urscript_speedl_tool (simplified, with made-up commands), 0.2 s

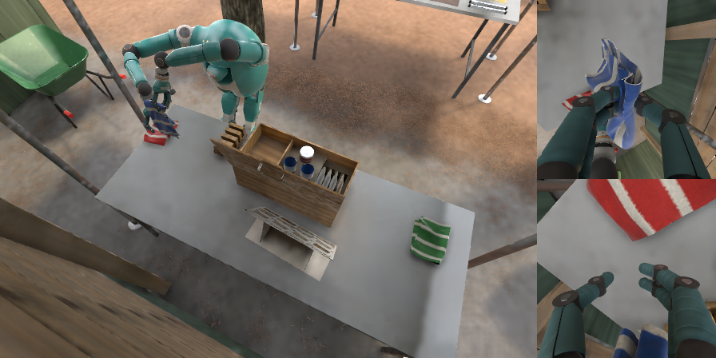R -683 1243 1043, 2 92 -39, 75 25 61, 34, tips 0 -26 145, 12 25 147, -12 25 146. L -566 1016 986, -29 89 -36, -54 -46 -70, 1, tips 0 12 146, 12 -7 147, -12 -7 146. Base. Camera 1382, -3 87 49, 100 3 0

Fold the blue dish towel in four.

right: speedl(in_tool([0.000, 0.000, 0.000, 0.00, 0.00, 0.00]), a=5)
right: rq_move(186)
right: set_thumb([0.000, 0.000, 0.000])
right: set_index([0.000, 0.000, 0.000])
right: set_middle([0.000, 0.000, 0.000])
left: speedl(in_tool([0.000, 0.000, 0.000, 0.00, 0.00, 0.00]), a=5)
left: rq_move(255)
left: set_thumb([0.000, 0.000, 0.000])
left: set_index([0.000, 0.000, 0.000])
left: set_middle([0.000, 0.000, 0.000])
set_base([0.000, 0.000, 0.00])
